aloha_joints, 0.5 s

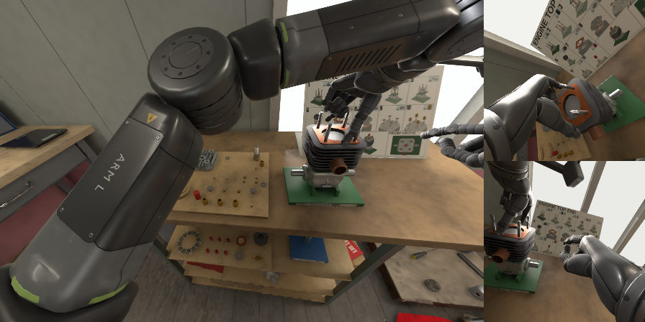R joints -18 117 38 122 -104 24 -110, 528 -193 179, 29 49 -82, 92 9 38, 0, tips 33 78 94, 29 110 121, 5 40 64, -10 38 59, -22 37 55. L joints 132 -4 -98 60 83 -105 69, 570 -11 208, -12 28 -95, -95 -33 2, 70, tips 15 11 123, 15 -104 124, 6 -44 74, -10 -40 66, -22 -39 60. Torso joints 169. Base. Head 25 30. Camera 169 36 409, 68 37 -64, 41 -91 -8
[2.297, -0.078, -1.703, 1.042, 1.441, -1.840, 1.205, 0.73, 0.015, 0.011, 0.123, 0.015, -0.104, 0.124, 0.006, -0.044, 0.074, -0.010, -0.040, 0.066, -0.022, -0.039, 0.060, -0.311, 2.041, 0.669, 2.124, -1.813, 0.425, -1.927, 0.00, 0.033, 0.078, 0.094, 0.029, 0.110, 0.121, 0.005, 0.040, 0.064, -0.010, 0.038, 0.059, -0.022, 0.037, 0.055, 0.169, 0.000, 0.000, 0.000, 0.435, 0.525]

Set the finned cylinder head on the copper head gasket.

[2.342, -0.114, -1.676, 0.929, 1.443, -1.875, 1.113, 0.73, 0.015, 0.011, 0.123, 0.015, -0.104, 0.124, 0.006, -0.044, 0.075, -0.010, -0.040, 0.066, -0.021, -0.039, 0.060, -0.311, 2.040, 0.668, 2.125, -1.814, 0.425, -1.927, 0.00, 0.032, 0.078, 0.094, 0.029, 0.110, 0.121, 0.005, 0.040, 0.064, -0.010, 0.037, 0.059, -0.022, 0.037, 0.055, 0.169, 0.000, 0.000, 0.000, 0.434, 0.525]
